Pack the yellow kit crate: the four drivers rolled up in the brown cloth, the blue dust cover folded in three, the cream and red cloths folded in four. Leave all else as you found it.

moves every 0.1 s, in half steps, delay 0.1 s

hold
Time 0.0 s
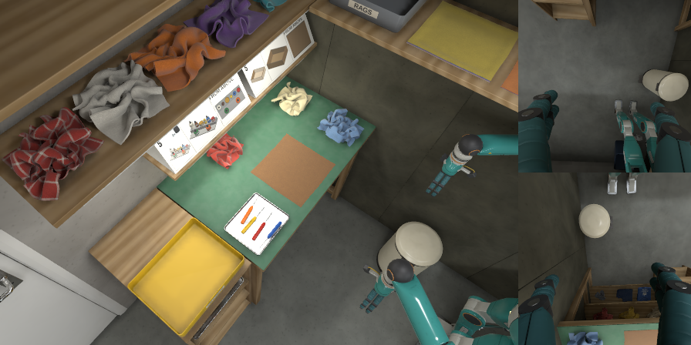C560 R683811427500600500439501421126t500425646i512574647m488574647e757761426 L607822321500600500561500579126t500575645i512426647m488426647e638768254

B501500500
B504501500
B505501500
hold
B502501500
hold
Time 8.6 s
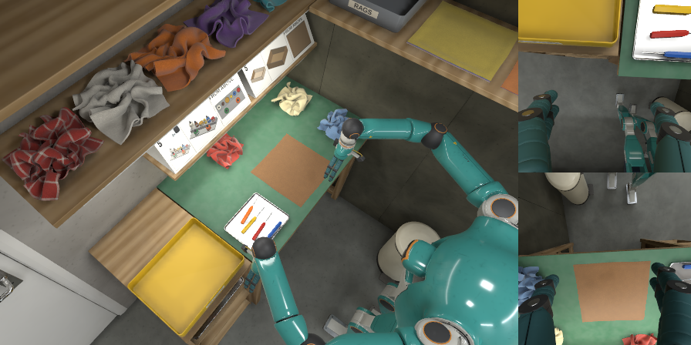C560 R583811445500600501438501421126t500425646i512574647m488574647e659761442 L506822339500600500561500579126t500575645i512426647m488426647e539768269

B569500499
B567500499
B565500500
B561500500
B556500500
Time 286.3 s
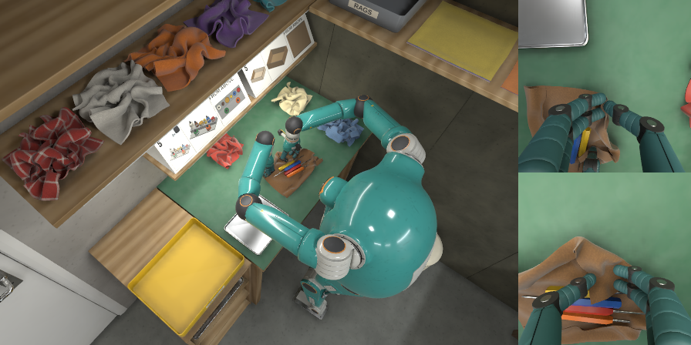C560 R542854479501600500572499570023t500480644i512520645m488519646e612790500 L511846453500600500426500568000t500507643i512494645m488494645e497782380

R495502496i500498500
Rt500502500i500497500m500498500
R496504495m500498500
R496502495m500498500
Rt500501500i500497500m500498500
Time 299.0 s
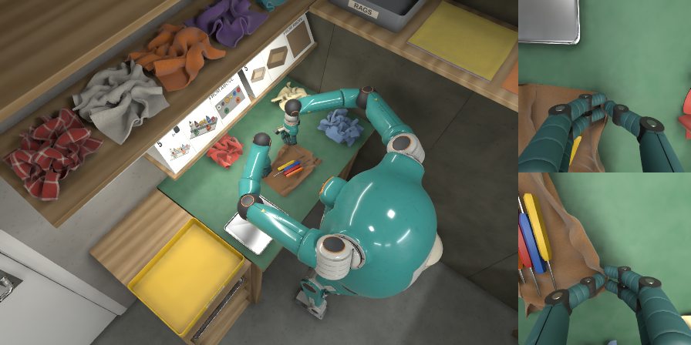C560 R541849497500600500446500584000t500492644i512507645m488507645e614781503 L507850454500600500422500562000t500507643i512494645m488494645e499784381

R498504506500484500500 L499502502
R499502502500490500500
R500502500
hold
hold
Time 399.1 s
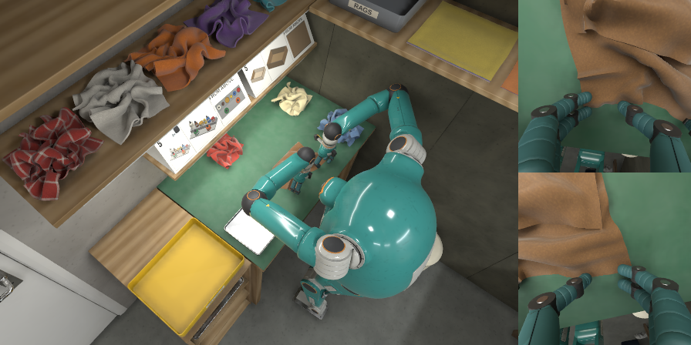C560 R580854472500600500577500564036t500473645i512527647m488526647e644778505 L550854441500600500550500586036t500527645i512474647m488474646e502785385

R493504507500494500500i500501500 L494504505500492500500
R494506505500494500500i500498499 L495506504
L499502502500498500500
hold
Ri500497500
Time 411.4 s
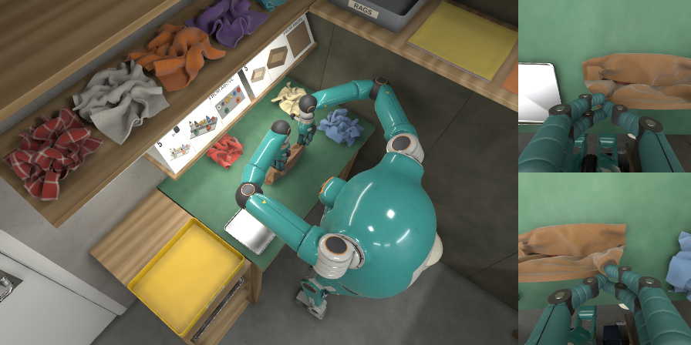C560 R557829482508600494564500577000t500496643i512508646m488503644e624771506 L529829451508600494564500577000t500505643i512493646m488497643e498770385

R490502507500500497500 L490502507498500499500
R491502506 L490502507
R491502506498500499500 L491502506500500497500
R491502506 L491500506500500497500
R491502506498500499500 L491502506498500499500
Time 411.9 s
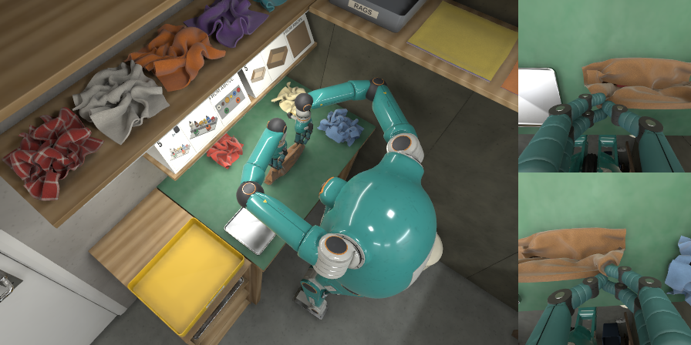C560 R554830484510599493564500577000t500496643i512508646m488503644e621772506 L526830452510599493564499577000t500505643i512493646m488497643e498770385

R491502506 L491504506498500499500
R490504507500502497500 L491504506498502499500
R491504506 L491504506
R491504506498500499500 L493504507498500499500
R493506507498500499500 L493506507
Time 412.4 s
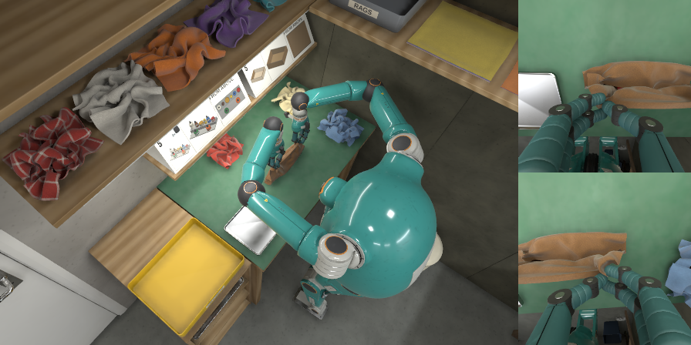C560 R552831486511599492564499577000t500496643i512508646m488503644e618772506 L524831454511599491564500577000t500505643i512493646m488497643e499770387

R493506507 L493506507500500497500
R493506507498500499500 L491506506
R492506504 L491506506498500499500
R492506504500500497500 L491506506
R493506507 L491506506498500499500
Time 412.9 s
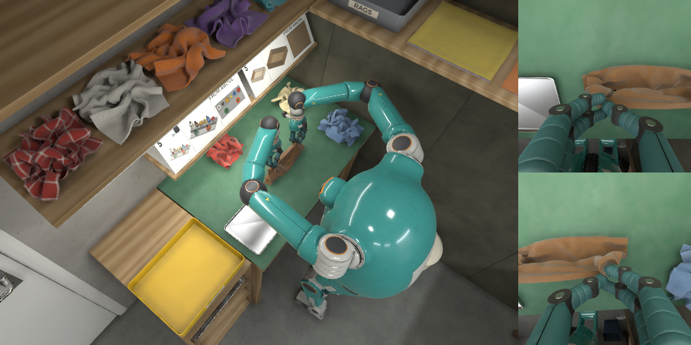C560 R549832487512599490564500577000t500496643i512508646m488503644e616774505 L522832456512599490564500577000t500505643i512493646m488497643e501771388

R493506507 L494506505
R492506504498500499500 L494506505
R492506504 L492506504500502497500
R491506506498500499500 L491506506
R493508507 L493508507498500499500
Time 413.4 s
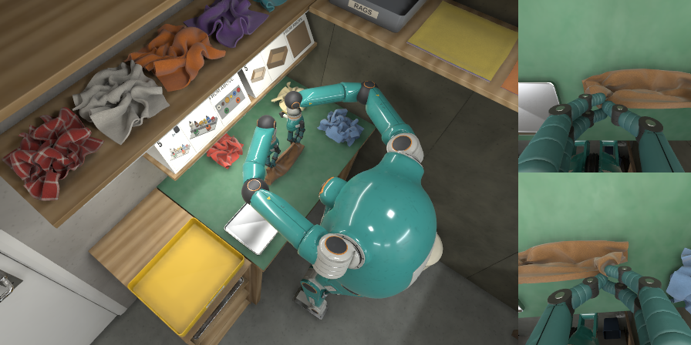C560 R547834489514598489564499577000t500496643i512508646m488503644e613775504 L519834457514598489565499576000t500505643i512493646m488497643e502772389

R494508505500500497500 L494508505498500499500
R494508505 L494506505
R492506504498502499500 L492506504500500497500
R492506504498502499500 L492508504
R492508504 L494508505498500499500
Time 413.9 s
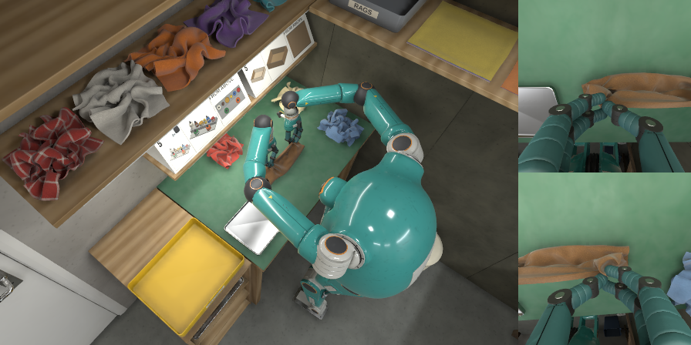C560 R545836490516598488565499576000t500496643i512508646m488503644e610776503 L517836459516598488565499576000t500505643i512493646m488497643e504773391

R494508505498500499500 L494508505
R494508505 L494508505498500499500
R494508505500500497500 L494510505
R494508505 L494508505498500499500
R494508505498500499500 L494508505
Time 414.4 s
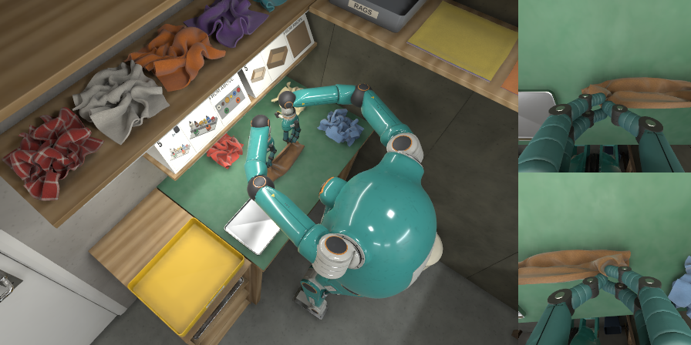C560 R544838492517598487565499576000t500496643i512508646m488503644e608777502 L516838460517598487565499576000t500505643i512493646m488497643e507774393

R494510505498500499500 L494508505500500497500
R495510504 L494510505
R495510504500500497500 L495510504498500499500
R495510504 L495510504498500499500
R495508504498500499500 L494508505498500499500
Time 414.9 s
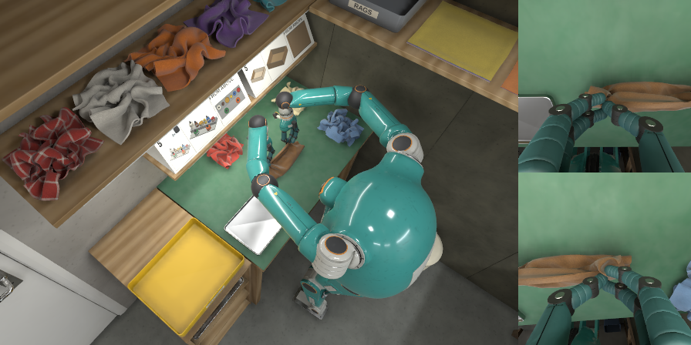C560 R542841493519597486565498576000t500496643i512508646m488503644e605778501 L514841461519597485565499576000t500505643i512493646m488497643e510775396

R495508504498500499500 L495510504
R498510503 L498510503498500499500
R498512503498500499500 L498512503
R499510502 L499508502
L498504499500500500500
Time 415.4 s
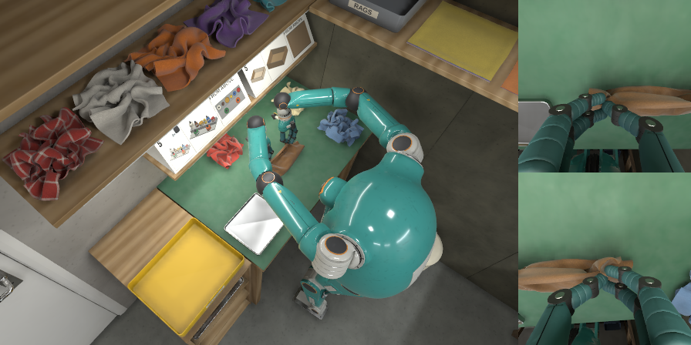C560 R541844494520597484565499576000t500496643i512508646m488503644e603779500 L513844462520597484565499576000t500505643i512493646m488497643e515776399

L498500499
hold
hold
hold
R499500502 L499502502
R495502504 L498502503
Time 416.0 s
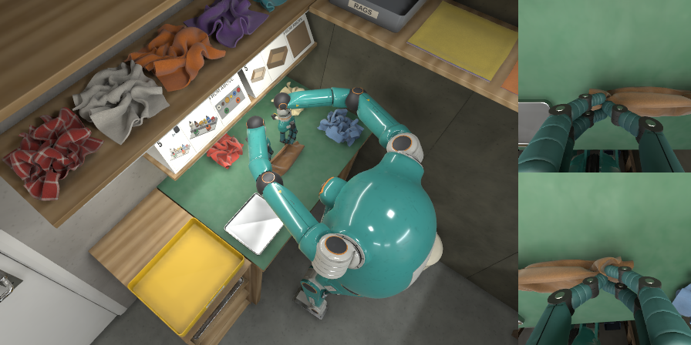C560 R541844494520597484565499576000t500496643i512508646m488503644e603780500 L513844462520597484565499576000t500505643i512493646m488497643e515776399

R494504505 L494504505
R493506507501500498500 L493506507
R493506507 L494506505e538498520
R493506507 L495506504e542498523
R493506507 L495504504500500500500e542496523
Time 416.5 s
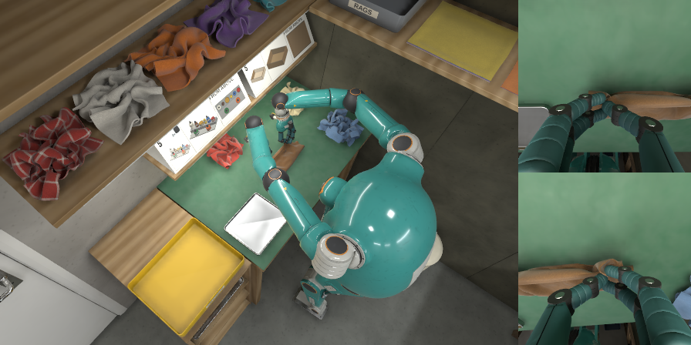C560 R539845495521597485565498576000t500496643i512508646m488503644e601780499 L511845463520597484565499576000t500505643i512493646m488497643e520776402

R494510505 Le541500522
R494504505 L496502502e530498517
R496498502 Le516498509
hold
hold
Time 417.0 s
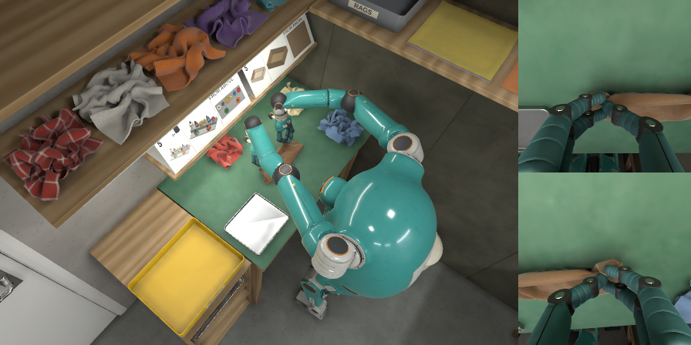C560 R538846496521597484565498576000t500496643i512508646m488503644e599780498 L511846464520597484565499576000t500505643i512493646m488497643e529775406

hold
L499502502e478504489
R499504502502500504500 L499504502503500502500e447508474
R496508502504500505500 L497508500504500505500e439508468
R496506502505500506500 L497508498505500506500e454506474
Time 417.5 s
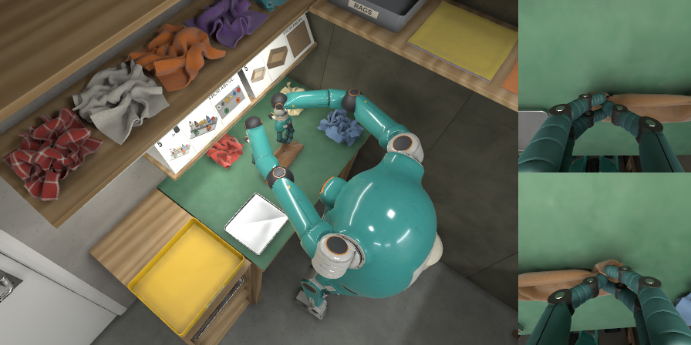C560 R538847497519597486565499576000t500496643i512508646m488503644e600781498 L510846464519597485565499576000t500505643i512493646m488497643e524776404

R499512502505500506500 L501514498505500506500e466510478
R498506503504500508500 L498506503505500506500m500504499e474504481
R498510503504500508500 L497512500505500506500e479506485
R496510505504500508500 L497512500505500506500e479506485
R496506505505500506500 L497506500506500505500t500491496i500510496m500504498
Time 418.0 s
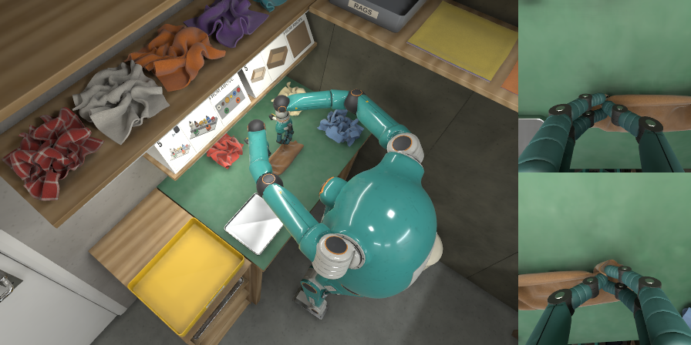C560 R537849497513599490565499576000t500496643i512508646m488503644e602781499 L510849464513599490565499576000t500505643i512493646m488498644e515778398

R500510500504500505500 L498510499505500504500
R499504502 L499504502
Lm500505498
Lt500490495
hold
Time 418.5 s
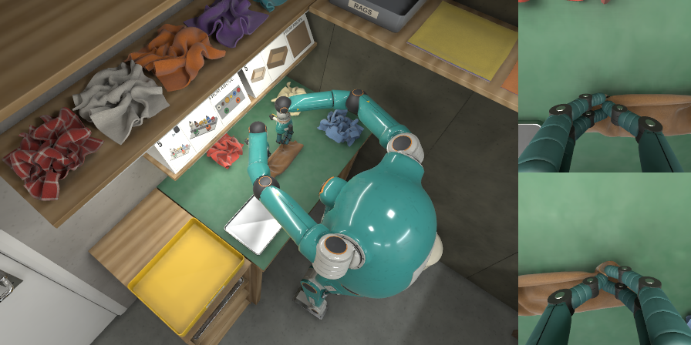C560 R536850498510599492565500576000t500496643i512508646m488503644e604782500 L510851464510599493565499576000t500505643i512493646m488498644e512779396

Lm500504498
Rt500503498i500495498m500499499 Lt500496498i500505498m500499500
Rt500493501i500504500m500509501 Lt500507501i500495500m500490502
Rt500485502i500510500m500515502 Lt500514503i500489501m500484503
Rt500484503i500512501m500515502 Lt500516503i500487501m500485503
Lt500511502
Rt500495501i500504501 Li500495500m500495500
Rt500499500 Lt500501500i500499500
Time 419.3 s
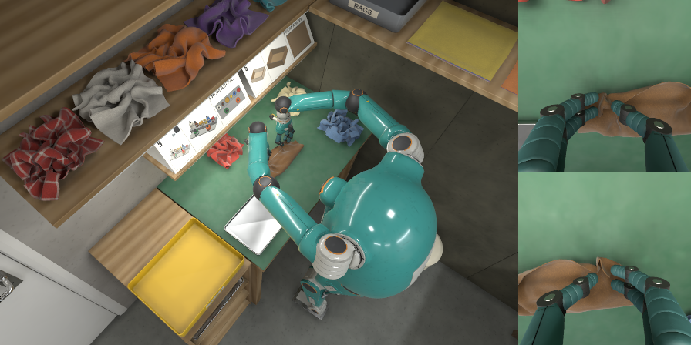C560 R536850498510599492565500576020t500481646i512518646m488517646e604782500 L510851464510599493565499576020t500519646i512482647m488483647e512779396

hold
hold
R499488502503502502500t500498500i500502500m500502500 L496488502500498503500t500501500i500498500m500498500
R496474505505506504500t500496500i500504500m500504500 L493474503503496507500t500504500i500496500m500496500
R498464503506512505500t500496500 L494464501504488508500
R502466501506516505500t500497500i500503500m500503500 L498466496503482507500i500497500m500497500
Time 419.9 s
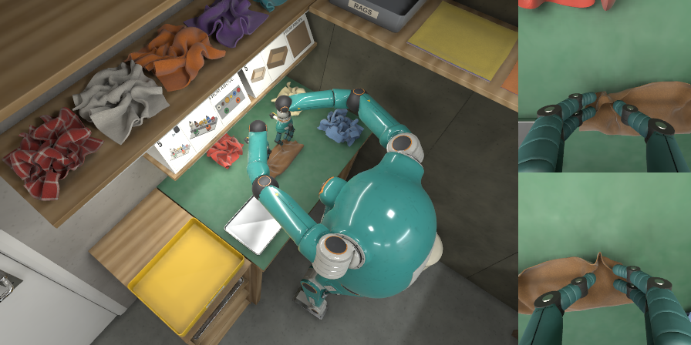C560 R536848499508599494567499575025t500478646i512520647m488520647e605780501 L509848465508599494564500577025t500522646i512480647m488480646e510777395

R505476504505522504500t500498500i500502500m500502500 L499474494501474506500t500502500i500498500m500498500
R506486502503528502500t500498500i500502500m500502500 L499484494502470504500t500502500i500498500m500498500
R509490501502530501500 L500490493500468503500
R510488503502530501500t500498500i500502500m500502500 L501490488500466503500i500498500m500498500
R516490502502530501500 L502490487500466503500
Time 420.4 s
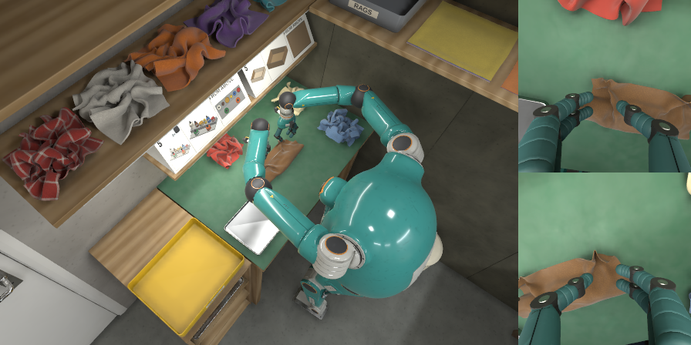C560 R537842499504600497581499558033t500475646i512524647m488524647e609778502 L508842463504600497544501590032t500526646i512476647m488476646e505773391

R519490501502530501500i500502500m500502500 L502490484500466503500t500501500i500498500m500498500
R519490501502530501500t500499500 L503490482499466502500m500499500
R519490501502530501500t500499500i500502500 L503490482499466502500t500502500m500499500
R520490502502528501500t500499500m500501500 L504490481500466503500i500499500m500499500
R523490502502528501500t500498500m500501500 L504488478500468503500t500502500i500498500m500498500
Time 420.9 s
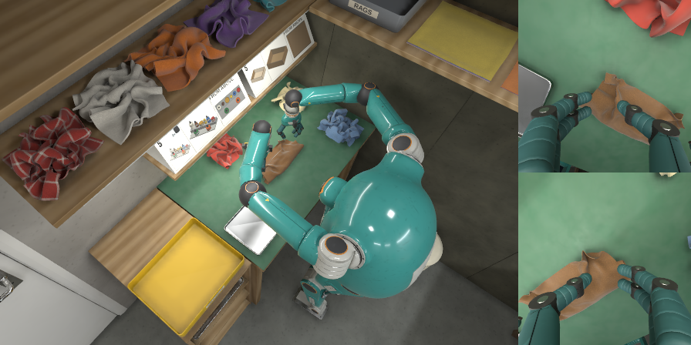C560 R542839500502600498594499533036t500473646i512526647m488526647e615776504 L509839459502600498513501599036t500527646i512474647m488474647e500772387

R525490503502530501500 L504488478500468503500
R525488503502528501500i500501500m500501500 L505490479502468501500
R519490501502522501500m500501500 L503492482502472501500
R514494501503516500500 L502494487500480500500
R507498500501510498500 L502496494
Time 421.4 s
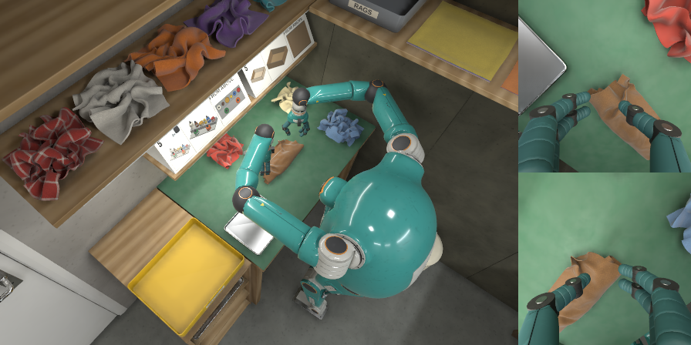C560 R548836500500600500600500508039t500471646i512528647m488527647e622774506 L510836454500600500483500599039t500529646i512472647m488472647e495771381

hold
R500500500
L500500500
Rt500499500i500501500m500501500 L500500500499498502500t500501500i500499500m500499500
R500502500500506500500 L501502498499492502500
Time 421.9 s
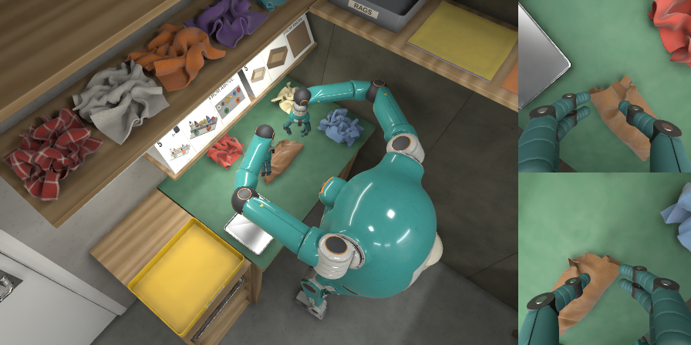C560 R549835500500600500600500503040t500471646i512528647m488528647e623774506 L510836453500600500479500598039t500529646i512472647m488472647e494770380

R503506500500514500500t500497500i500503500m500503500 L502504497500486500500t500503500i500497500m500497500
R504508498499522502500 L504508495500480500500
R504508498499528502500t500497500i500503500m500503500 L504508495500474500500t500503500i500497500m500497500
R503508500500530500500i500503500m500503500 L504510495500470500500t500503500m500497500
R504510498500530500500t500497500i500503500m500503500 L504510495500468500500t500503500i500497500m500497500
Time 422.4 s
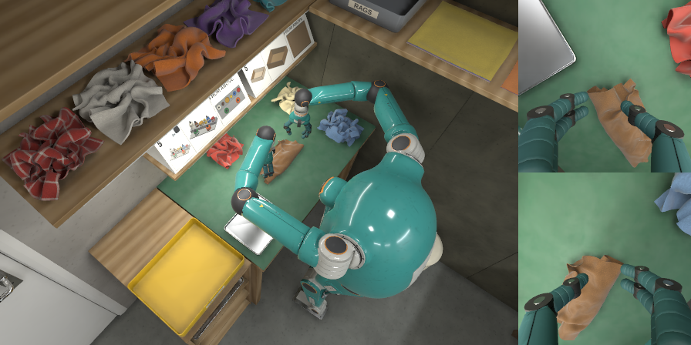C560 R550837500500600500599500485046t500468646i512531647m488531647e624775506 L511837452500600499462500592046t500532646i512469647m488469647e494771380

R504510498500530500500t500497500i500503500m500503500 L504510495500468500500t500503500i500497500m500497500
R504510498500530500500t500497500i500503500m500503500 L504510495500470500500t500503500i500497500m500497500
R504510498500530500500t500497500i500503500m500504500 L505510494500470500500t500503500i500496500m500497500
R504510498500530500500t500497500i500504500 L503510492500470500500t500503500m500497500
R504508498500530500500t500496500m500504500 L502508494500470500500t500504500i500496500m500496500
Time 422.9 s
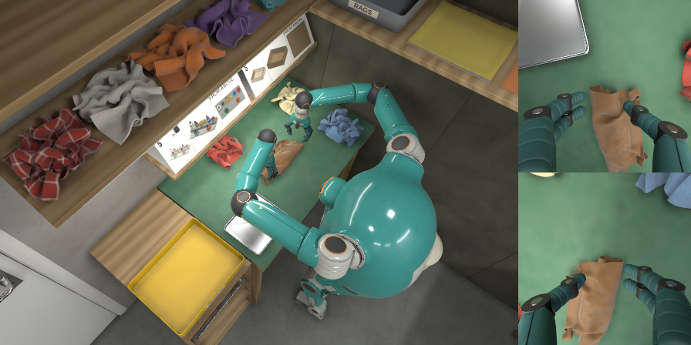C560 R551840499500600500591500458054t500464646i512535647m488535647e625777506 L512840450500600499437500577054t500536646i512465647m488465647e494773379

R504508498500528500500i500504500m500503500 L504508495500470500500
R503508500500524500500t500497500m500503500 L504508495502476501500t500503500i500497500m500497500
R501506498500518500500e502496501 L502506497500482500500
L501502498500490500500
R500500500
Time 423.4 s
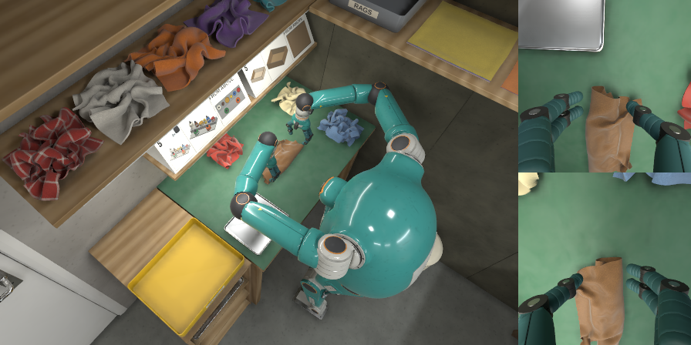C560 R551842499500600500579501439062t500460646i512539647m488539647e625777506 L513842449500600500421500561061t500540646i512461647m488462647e493775378

L500500500
hold
Rm500499500 L500502500t500499500i500501500m500501500
R501504498500498500500 L502504501500502500500
R501510498500494500500 L504508501500504500500
R501512498500492500500t500502500i500499500m500499500 L504510501500504500500t500498500m500501500
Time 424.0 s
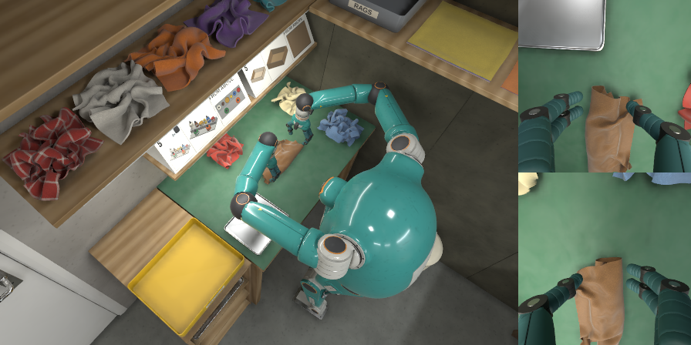C560 R551842499500600500580500440062t500460646i512539647m488538647e625777506 L513842449499600500421500562061t500539646i512462647m488462647e493775378

R501510498500492500500t500506499i500495499m500496499 L503512502500504500500t500494499i500505499m500505500
R501510498500492500500t500502500i500498500m500498500 L503510502500506500500t500498500i500502500m500501500
R502510497500492500500m500499500 L504510501500506500500m500501500
R502510497500494500500t500498500i500501500m500501500 L504510501500504500500
R501510498500494500500t500499500i500499500m500499500 L503512502500504500500t500499500i500501500m500501500
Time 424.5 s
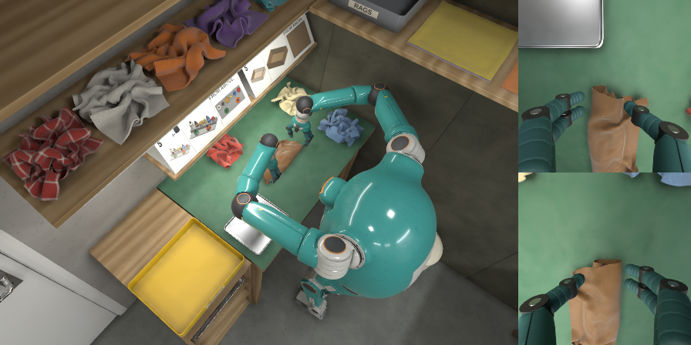C560 R552845498500600500584500446057t500463646i512537647m488536647e625778505 L514845449499600500424500565055t500537646i512464647m488464647e494777378

R501510498500492500500t500501500i500499500m500499500 L503512502500506500500t500495499i500504500m500504500
R501512498500490500500t500501500 L503512502501506498500t500498500i500502500m500502500
R501512498500490500500 L503510500501506498500t500494499i500505499m500504499
R500510500500492500500 L503510500500506500500t500501500i500500499m500499500
R500510500500492500500 L502510501500506500500i500499500m500499500
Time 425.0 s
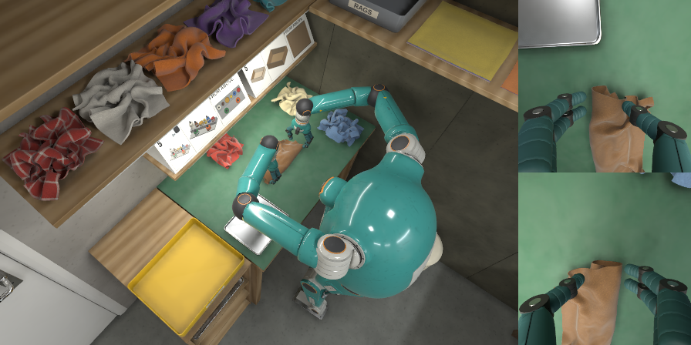C560 R552848498500600500588500453056t500463645i512536647m488536646e626780505 L515848450500600500428500569048t500533645i512467646m488467646e495778379

R501512498498494499500 L502512501i500498500
R501512498498496499500 L502512501
R500510500500498500500 L502510501
R500510500 L500510500500502500500
R498510499 L501512498
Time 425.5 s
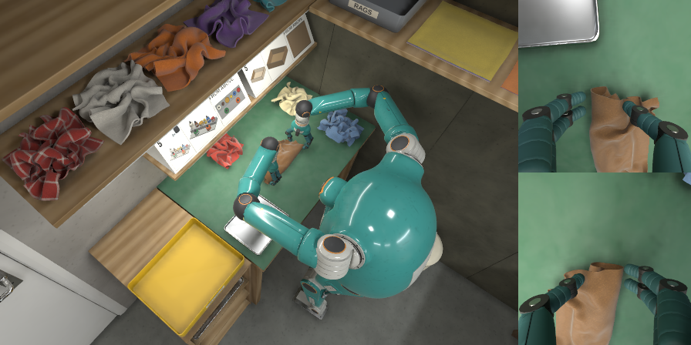C560 R552851498500600500590500457056t500463645i512536647m488536646e625781505 L516851450500600500429500571051t500534645i512466646m488466646e496780379

R498510499500498500500 L501512498
R500510500 L500512500
R500510500 L500512500500502500500
R500508500 L502508501
hold
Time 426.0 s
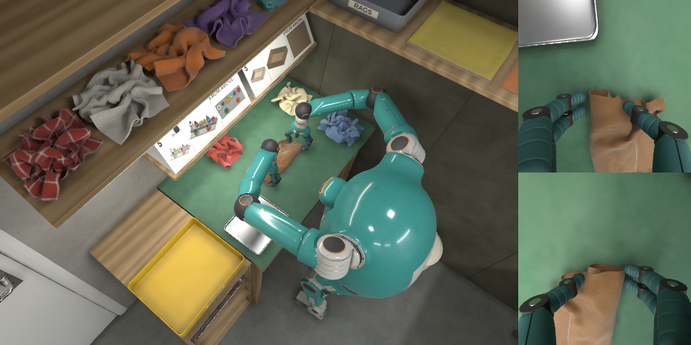C560 R552854497500600500591499458056t500463645i512536647m488536646e625782504 L516854450500600500430500572052t500535645i512466646m488466646e496781379

L500500500
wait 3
Rt500502500i500497500m500498500 Lt500498500i500502500m500502500
R500502500t500503500 Lt500497500
Rt500506499i500495499m500495499 L500502500t500499500i500501500
R500504500t500507499i500494499m500494499 Lt500498500i500502500m500502500
Rt500507499 Lt500499500
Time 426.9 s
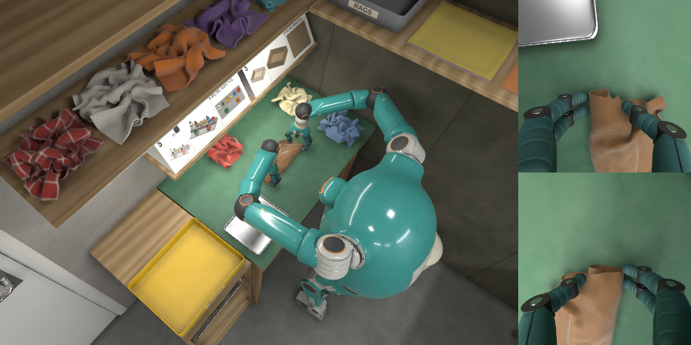C560 R552854497500600500591500458049t500466645i512532646m488533646e625783504 L516855450500600500431500572049t500533645i512467646m488467646e496782379

Rm500497500 Lt500497500m500502500
R501504498t500503500 Lt500499500m500501500
Lt500500501
R501502498 Lt500498500i500502500m500502500
Rt500501500 Lt500497500
Rt500500501i500501501m500501501 Lt500498500i500501500
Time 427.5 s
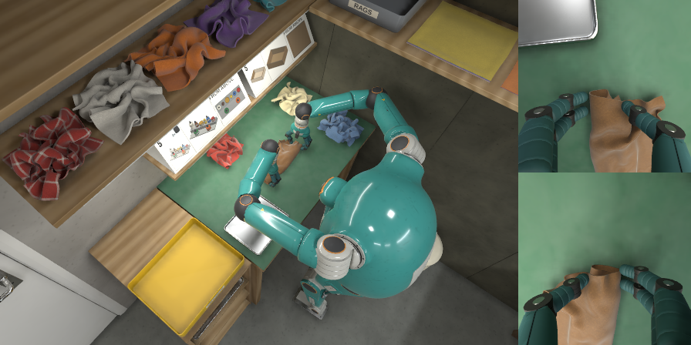C560 R552855497500600500591500458043t500469645i512529646m488529646e625783504 L516855450500600500430500572046t500532646i512469646m488470647e496782379

Rt500499501i500502501 Lt500497499i500501500
Rt500502501i500499501m500499501 Lt500498500i500501500m500502500
R500500500t500503500i500498500m500498500 Lt500497499
Rt500507499i500495499m500495499 Lt500494499i500504499m500504499
Rt500508498i500494499m500494499 L500500500t500492498i500505499m500505499
L500498500
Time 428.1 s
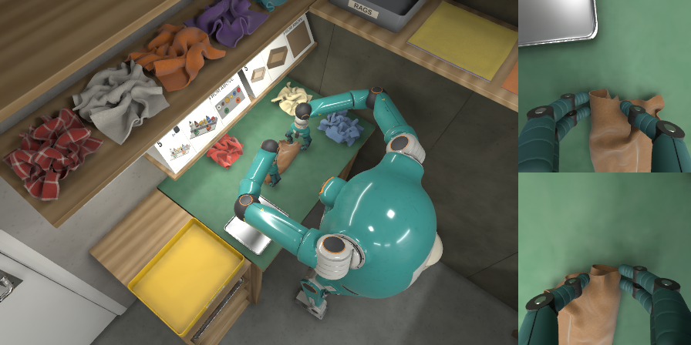C560 R552854497500600500591500458039t500471645i512527646m488528646e625783504 L516855450500600500430500572040t500529645i512472646m488473646e496782379

Rt500506499i500496500m500495500 Lt500494499i500504500m500504500
Rt500504499i500496499m500496499 L500500500t500496500i500504500m500503500
R500500500t500502500i500498500m500497500 Lt500497500m500503500
R500502500 L500502500t500497500i500503500m500503500
Lm500503500
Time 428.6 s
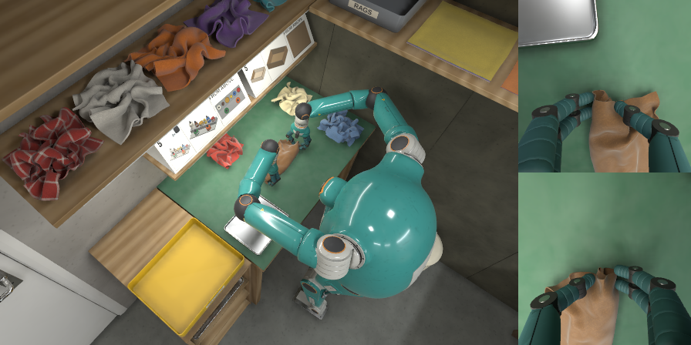C560 R552855497500600500591500458026t500478644i512521646m488522646e625783504 L516855450500600500431500572027t500522644i512477646m488478646e496782379

R500502500t500499501m500500501 Lt500499500m500501500
R500504500 L500502500t500500501
Lt500501501
Lt500501501i500500501
L500502500
Lm500500501
R500502500i500500501
Rm500501500
Rt500500501i500499501m500499500 Lt500500501i500502500m500501500
Ri500499500m500498500 L499500502t500499500m500502499
R500502500t500504499i500496499m500495499 Lt500495499i500505499m500505499
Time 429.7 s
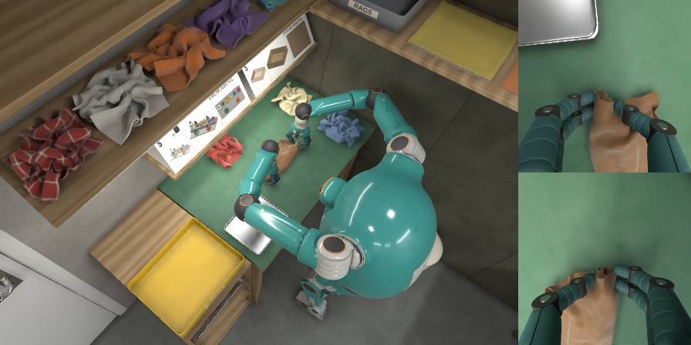C560 R552854497500600500591500458026t500478645i512521647m488521646e625783504 L516855450500600500431500572024t500521645i512479646m488480647e496782379

Rt500506499i500495499m500494499 Lt500494499i500505499m500505499
Ri500495499 Lt500495499
R503500500t500505499m500496499 Lt500496499i500503499m500504499
Rt500504499i500497499m500496499 Lt500496499i500503499
R500502500t500504499i500497499 Lm500503499
